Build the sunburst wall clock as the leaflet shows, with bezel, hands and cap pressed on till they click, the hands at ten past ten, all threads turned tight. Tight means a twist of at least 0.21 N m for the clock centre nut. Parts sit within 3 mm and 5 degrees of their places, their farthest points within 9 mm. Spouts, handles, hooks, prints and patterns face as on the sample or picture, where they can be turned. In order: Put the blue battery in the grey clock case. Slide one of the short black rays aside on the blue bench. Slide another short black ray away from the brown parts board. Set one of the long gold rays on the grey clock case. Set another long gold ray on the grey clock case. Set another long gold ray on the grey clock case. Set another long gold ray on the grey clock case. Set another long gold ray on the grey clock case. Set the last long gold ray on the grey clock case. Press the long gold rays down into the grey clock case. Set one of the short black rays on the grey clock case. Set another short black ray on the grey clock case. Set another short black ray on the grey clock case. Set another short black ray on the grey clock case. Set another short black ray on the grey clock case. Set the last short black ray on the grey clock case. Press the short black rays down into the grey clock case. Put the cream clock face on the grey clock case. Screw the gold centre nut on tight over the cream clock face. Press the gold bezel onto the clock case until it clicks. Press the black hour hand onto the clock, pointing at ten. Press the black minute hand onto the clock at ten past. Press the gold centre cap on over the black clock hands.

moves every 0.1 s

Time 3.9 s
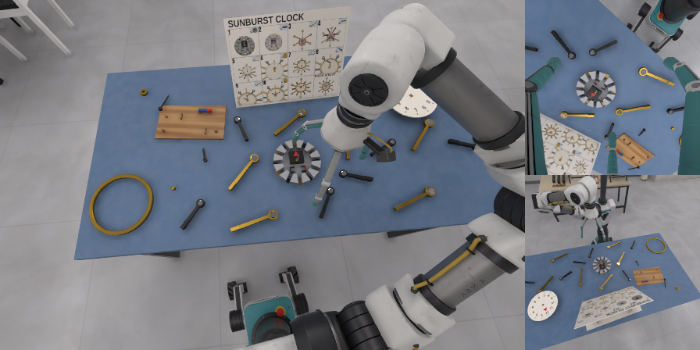C569 R536633310500600500403500478175t500404700i583548700m417548700e609594272

R499499499
hold
R499500499e502500500
Re503497499
Re504494498
Re504491497
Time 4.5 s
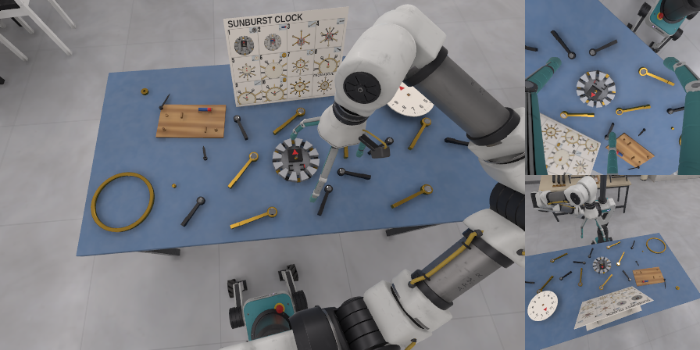C569 R535636314500600500402500478175t500404700i583548700m417548700e609596276

R499501499e505489497
Re505486496
Re505484495
Re505483495
R499500499e505482495
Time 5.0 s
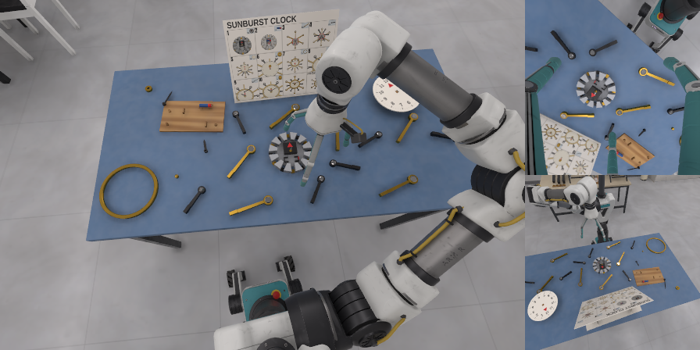C569 R531648328500600500402500478175t500404700i583548700m417548700e607600287

Re505481495
Re505481495
R499499499e504483496
Re504484496
R499498499e503486497
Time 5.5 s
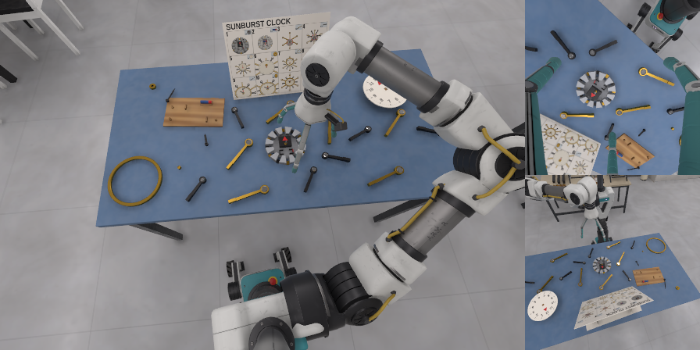C569 R528660341500600500403500478175t500404700i583548700m417548700e605604299

Re503488497
R499497498e503491498
Re503494499
hold
hold
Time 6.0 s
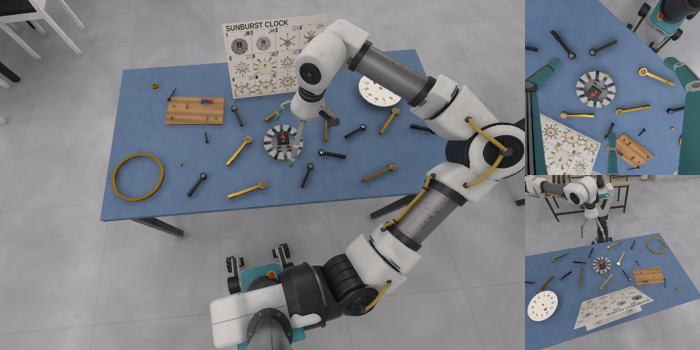C569 R527666347500600500403500478175t500404700i583548700m417548700e604605304

hold
hold
hold
hold
B504500505
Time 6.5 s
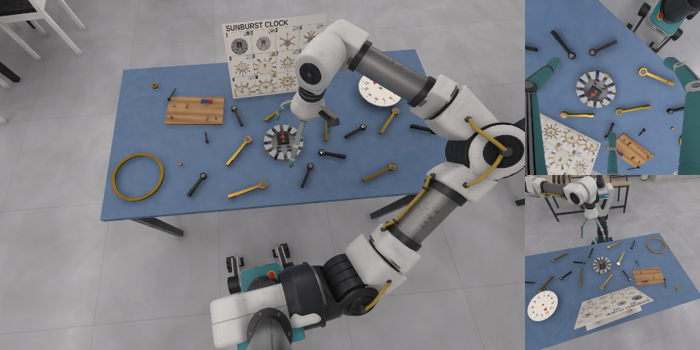C569 R527666347500600500403500478175t500404700i583548700m417548700e604605304

B514500518
B529500536
B542501552
B550502564
B554503569
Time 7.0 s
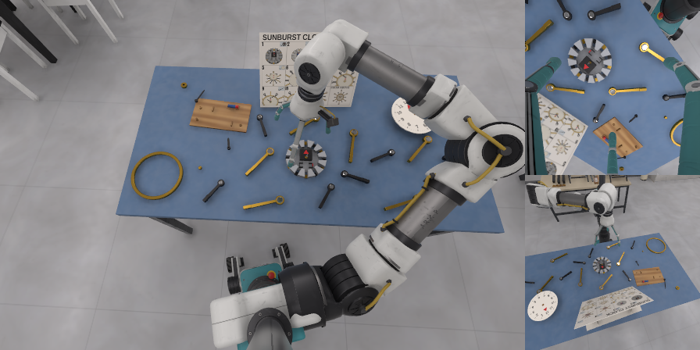C569 R526666347499600500403499478175t500404700i583548700m417548700e602605304

B554503568
B549502562
B539501550
B526500534
B512500515
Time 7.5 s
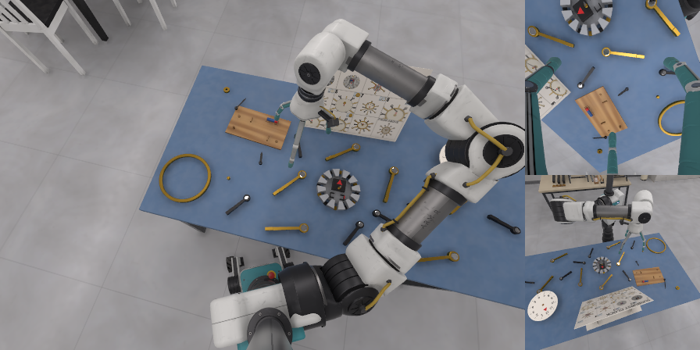C569 R527666346500600500402500478175t500404700i583548700m417548700e605604302

hold
hold
hold
hold
hold
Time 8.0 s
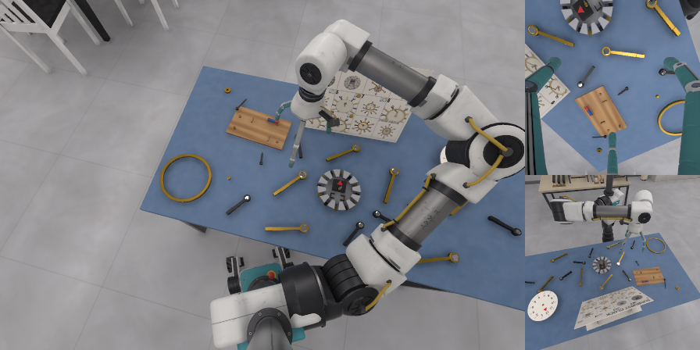C569 R527666347500600500402500478175t500404700i583548700m417548700e604605304

hold
R498501501500496500500t500503500i498499500m502499500
R498505504500490500500t500508500i493496500m507496500
R496511510500479500500t500512500i490494500m510494500
R495516515500469500500t500511500i490494500m510494500
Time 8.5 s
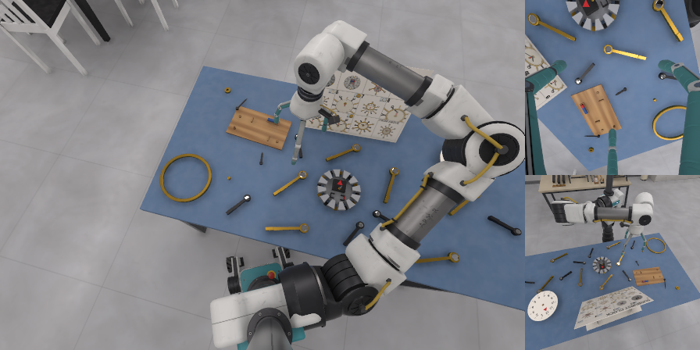C569 R526667349500600500405500468163t500412700i576544700m424544700e603606305

R493521520500458500500t500511500i491495500m509495500
R492523523500451500500t500511500i490495500m510495500e492516518
R492524525501446500500t500511500i491495500m509495500e491516518
R492523526501445500500t500511500i491495500m509494500e490515517
R492523526501444500500t500511500i491494500m509494500
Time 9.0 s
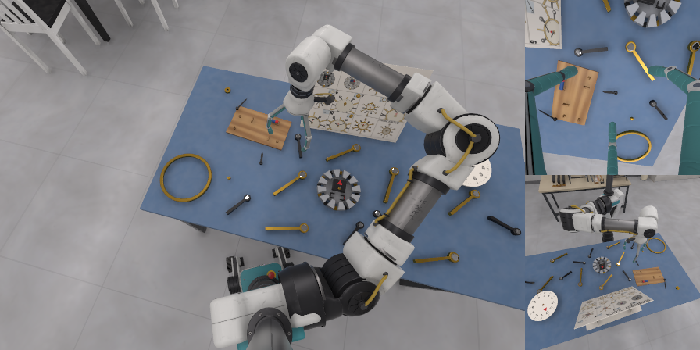C569 R523678360500600499453500412124t500432700i560535700m440534700e599612313

R491523527500444500500t500511500i490494500m510494500
R491523527500444500500t500511500i490494500m510495500
R491524527501445500500t500511500i490494500m510495500
R492524526501445501500t500511500i490494500m510494500e488518516
R492524526501444501500t500512500i490494500m510494500e487516515
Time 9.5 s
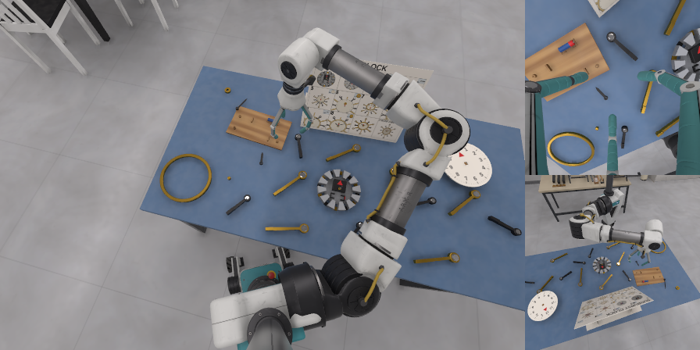C569 R520688371500600499530499405088t500451700i544525700m456525700e594619320

R492523526500444501500t500512500i490494500m510494500
R492523526501444500500t500512500i490494500m510494500
R491524526501444500500t500512500i489494500m511494500
R492524526501444500500t500512500i489494500m511494500
R491523527501444500500t500506500i489494500m511494500
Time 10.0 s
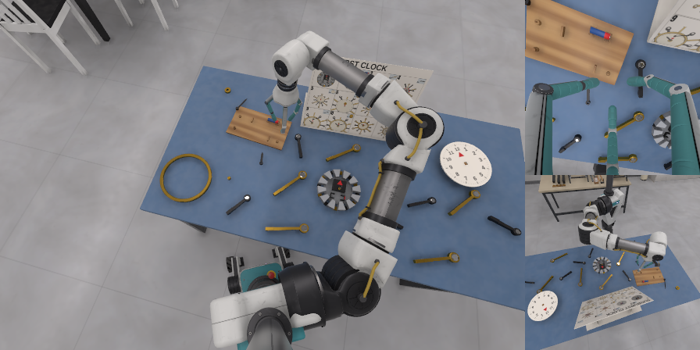C569 R517699383500600500590500456049t500470700i528516700m472516700e587626327

R492523527500445500500t500506500i495497500m505497500
R492523527500445500500t500502499i498499499e480517513
R492524526500445500500t500509498i492495497m508495497
R492524526501444501500t500501500i499499500m501499500
R492524526501444501500t500505499i493496499m508496498
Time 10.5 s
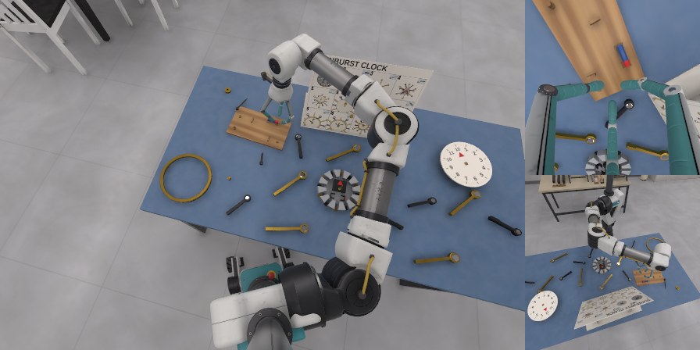C569 R514708393500600499597500525031t500478699i519511698m481511698e579633332

R492523526501444501500t500497501i503502501m497502501
R492523526501445500500
R492522524501449500500
R493521521501455500500
R494517516501466500500
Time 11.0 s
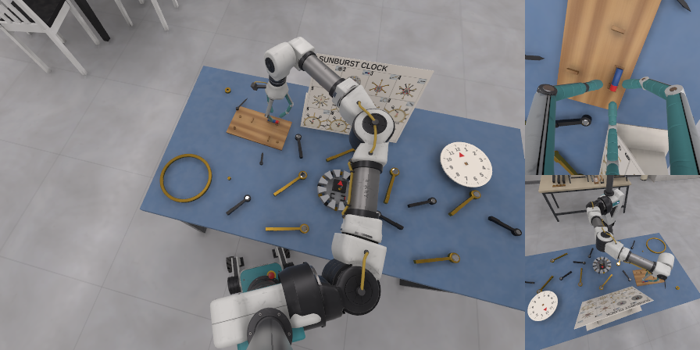C569 R511719405500600500548500588037t500475699i522512699m478513699e570642336

R496512510500476500500
R498506504500487500500
hold
R499499499
hold
hold
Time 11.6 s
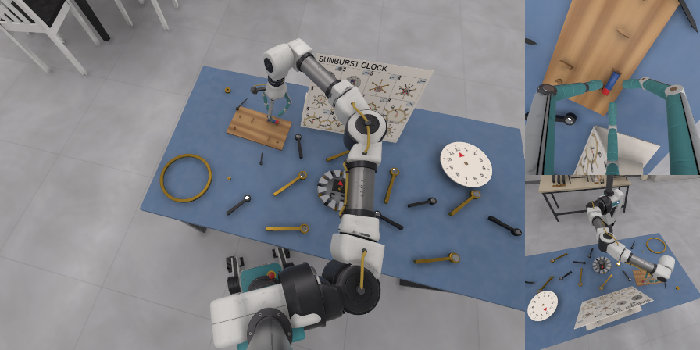C569 R511722407500600500534500594038t500475699i522512699m478513699e567644337

hold
hold
R499497498
R499497497
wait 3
R500505499
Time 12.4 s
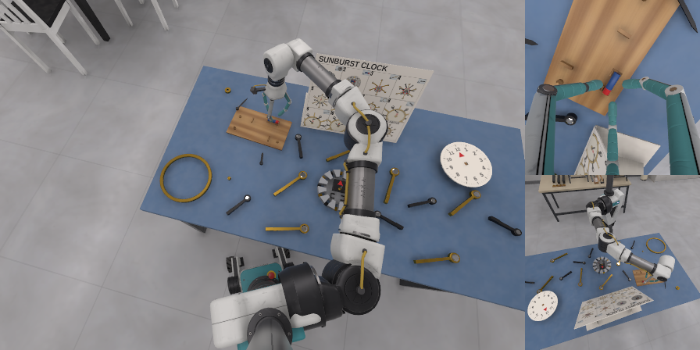C569 R511721406500600500534500594038t500475699i522512699m478513699e567644337

R501512499
R502520499
R501522500
R500520499
R499514499
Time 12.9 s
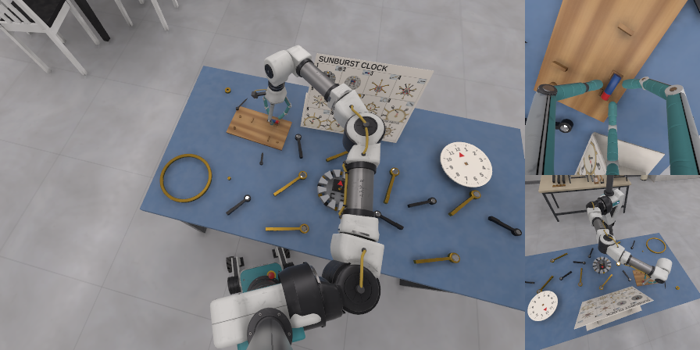C569 R511728407500600500534500594038t500475699i522512699m478513699e567648337

R499508498
hold
hold
R500499499
hold
hold
Rm500500501
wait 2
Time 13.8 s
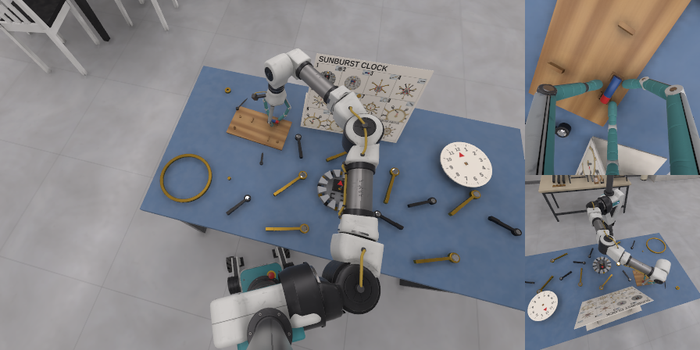C569 R511731407500600500534500594037t500475699i522512699m479512699e567649337

hold
R499500499t500503500i499499500m502499500
Rt500508500i494497501m507496500
Rt500512500i491495501m510494500
Rt500512500i490495500m511494500
Rt500501499i499499499m502499499
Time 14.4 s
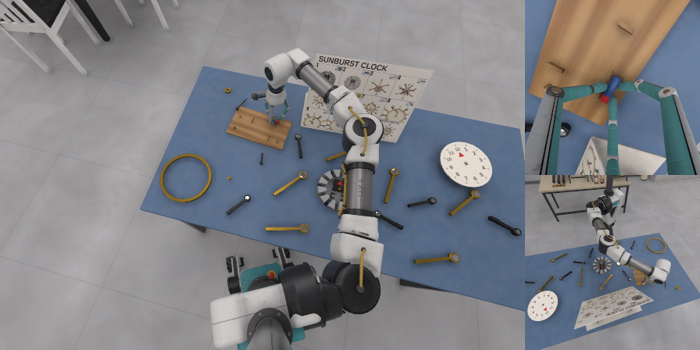C569 R511731407500600500534500594019t500484700i514509700m487509700e567649338

Rt500509496i489493495m509494495
Rt500521490i475484487m524485487
Rt500533485i462477479m537477479
Ri470479483m529479483
Rt500533486i472478483
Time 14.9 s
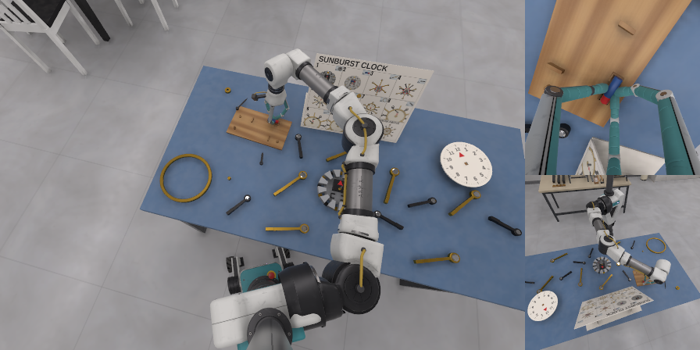C569 R511731407500600500534500594007t500486698i504507695m496507695e567649337

Ri473477483m527478484
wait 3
Rt500532486i474476483m526477484
hold
R499497498
hold
Ri474475483m525477484
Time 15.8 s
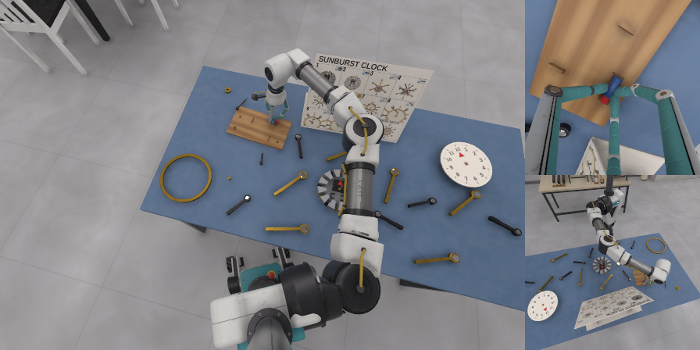C569 R511731407500600500534500594006t500486698i504506695m496506695e567649337

hold
hold
R499493499i475474484m525476485e497495500
R500485498e498492500
R503472493
R508462486
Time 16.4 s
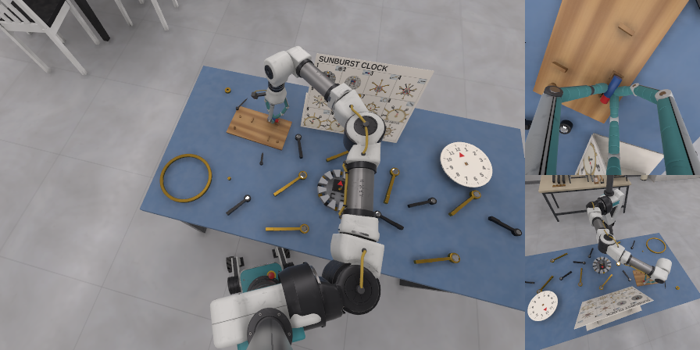C569 R511727406500600500534500594006t500486698i504506696m496506696e568646337

R518460473i470479482m529480482
R528464461500499499500
R537476448500498499500
R542486439500498500500
R545495434499498500500
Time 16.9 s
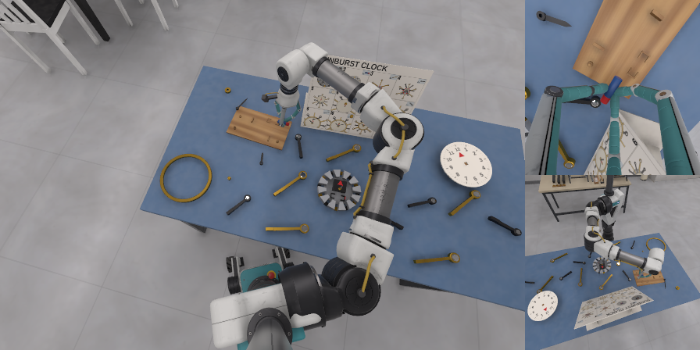C569 R523715391500600501532499595007t500486698i504507696m496507696e588638329

R546498432499498500500e567499460
R546499432499498500500
R546499432499498500500
R546499432499498500500
R546499432499497500500
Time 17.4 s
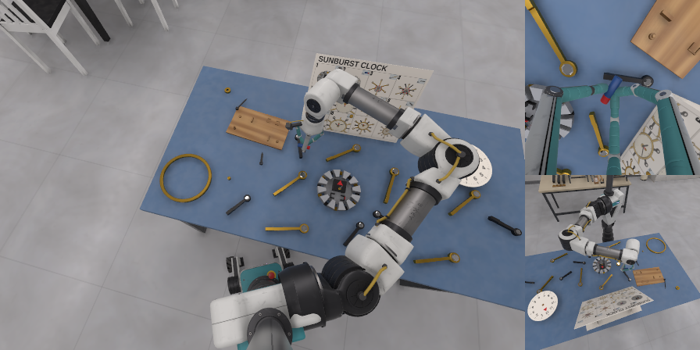C569 R542715363500600501530499596007t500486698i504507696m496507696e615640311

R546499432
R546499432499498499500
R546499433498498499500
R545499435499497499500
R541501440
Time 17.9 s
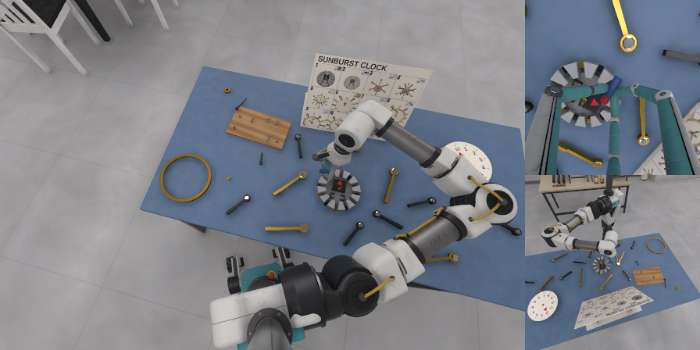C569 R561715336500600501526499597007t500486698i504507696m496507696e634649285

R536506447499498500500
R526515461
R517524474
R508524486
R502520493
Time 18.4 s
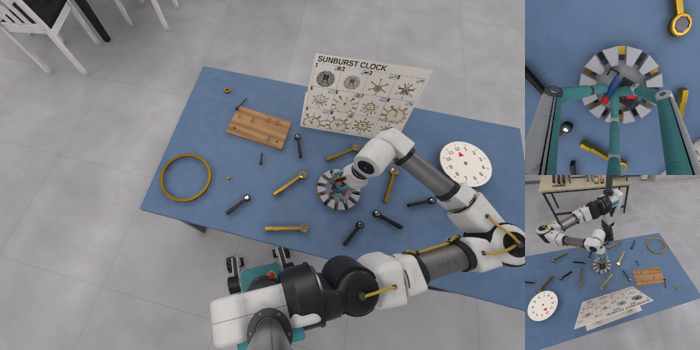C569 R572720321499600501524500597007t500486698i504507696m496507696e641657266

R500511497
R499505499
hold
hold
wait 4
R499499500
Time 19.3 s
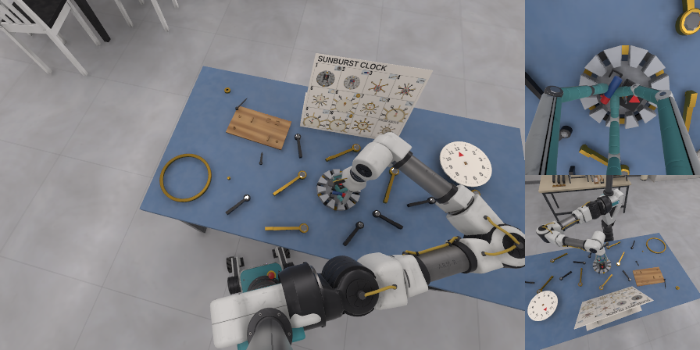C569 R572725321500600500524500597007t500486698i504507696m496507696e642657265

hold
hold
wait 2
R499503497
R499507496500499500500
R500511495
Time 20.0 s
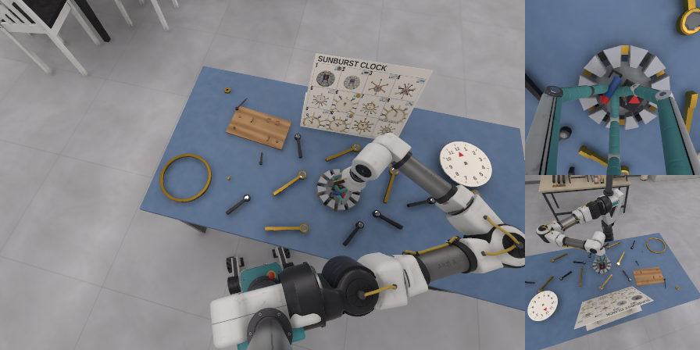C569 R572726320500600500524500597007t500486698i504507696m496507696e642657265

R500512497
R499510498
R499508499
hold
hold
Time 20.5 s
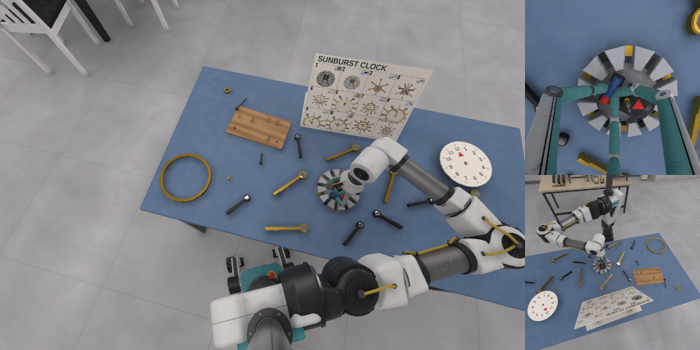C569 R573730320500600500524500597007t500486698i504507696m496507696e642658264

hold
hold
R499499499t500516494i485488492m515488492
Rt500499500i500500501m500500501
Ri501500500m499500500
R499497499t500499500i501501500m499501500e499505496
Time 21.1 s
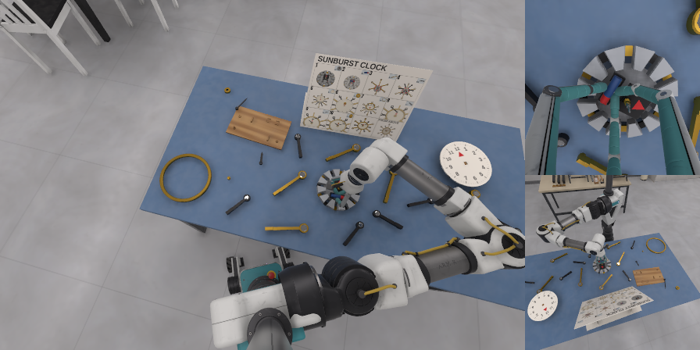C569 R573731320500600500524500597011t500483698i505508697m495508697e642658264

R499493499
R499490499
R498488497500501499500
R498489496
R498492496t500501499
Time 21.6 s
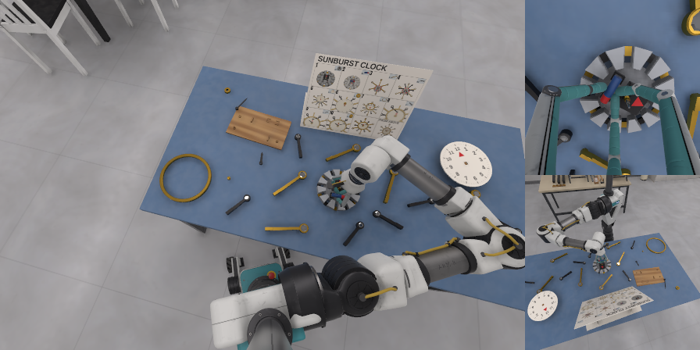C569 R572727319500600500524500597012t500483698i506508697m494508696e642658264

R499495497
hold
hold
hold
R499498499t500496502i505498503m494498503
Ri503497503m496497503
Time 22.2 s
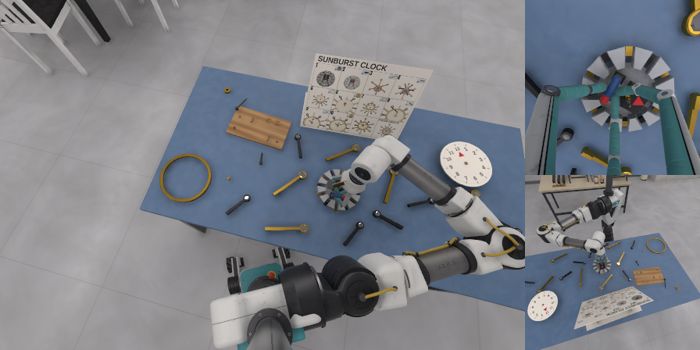C569 R572726319500600500524500597013t500482698i507508697m493508697e642658264

Rt500496501
R499500499i497497500m503498500
R499502499t500499500i496497500m504498500
R499504499i496497500m504498500
R499505499i496498500m503498500
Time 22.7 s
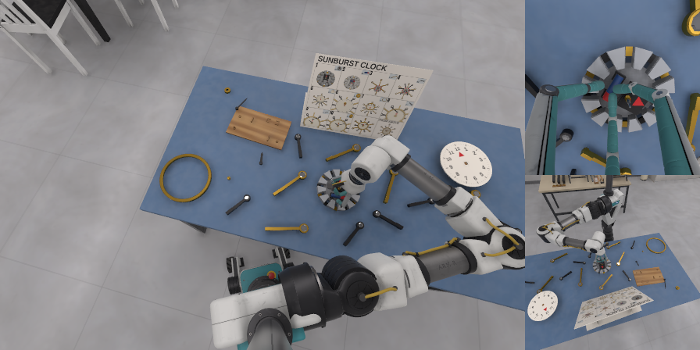C569 R572727319500600500524500597012t500478699i506503699m493504699e642658264

R499506499i496498500m504498500
R499507499m503498501
R499508499
Rt500503499i495498498m503499499
Rt500508498i490495496m508497497
